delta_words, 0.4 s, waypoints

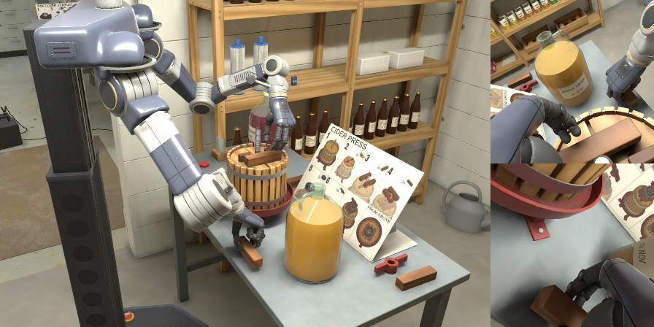R 4 815 1061, -8 97 -21, 87 17 46, 25, tips 15 28 124, 24 68 125, 6 68 125, -10 41 58, -21 40 53. L 82 580 1280, -28 96 2, -46 -15 87, 36, tips 14 -21 124, 24 -72 125, 6 -73 125, -10 -41 60, -22 -40 54. Base. Camera 1604, 0 46 89, 100 0 0

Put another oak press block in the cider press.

R left 23 up 83 away 9 ccw 18 close 15t502517495i499491498m500490497r499501498l500500499 L right 45 down 16 away 94 tipnear 1 cw 2 tipright 22 open 1t500500500i500500500m500500500r500500505l501501504 B500500500
